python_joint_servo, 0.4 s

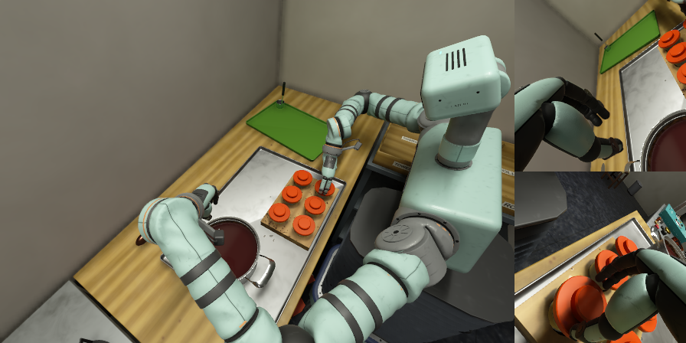R joints 72 47 -56 131 105 -78 15, 337 -6 83, -1 0 -100, -18 98 0, 57, tips 12 4 105, 18 74 106, 3 74 105. L joints 55 85 -12 87 153 -100 -16, 521 358 264, 10 -14 -98, -37 91 -17, 27, tips 12 -19 105, 17 -59 105, 4 -59 105. Torso joints 158. Base. Camera 246 563 772, 36 -54 -76, -84 -54 -2
right.servo_j([1.263, 0.829, -0.978, 2.284, 1.830, -1.358, 0.260])
right.gripper.move(0.057)
right.move_thumb(0.012, 0.004, 0.105)
right.move_index(0.018, 0.074, 0.106)
right.move_middle(0.003, 0.074, 0.105)
left.servo_j([0.965, 1.480, -0.212, 1.523, 2.671, -1.749, -0.276])
left.gripper.move(0.027)
left.move_thumb(0.012, -0.019, 0.105)
left.move_index(0.017, -0.059, 0.105)
left.move_middle(0.004, -0.059, 0.105)
torso.move(0.158)
base.move(0.000, 0.000, 0.000)

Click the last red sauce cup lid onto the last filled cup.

right.servo_j([1.370, 0.886, -0.901, 2.299, 2.001, -1.397, 0.297])
right.gripper.move(0.065)
right.move_thumb(0.013, -0.001, 0.105)
right.move_index(0.018, 0.080, 0.106)
right.move_middle(0.003, 0.080, 0.105)
left.servo_j([0.965, 1.481, -0.212, 1.524, 2.672, -1.749, -0.276])
left.gripper.move(0.065)
left.move_thumb(0.012, 0.002, 0.105)
left.move_index(0.018, -0.080, 0.105)
left.move_middle(0.004, -0.080, 0.105)
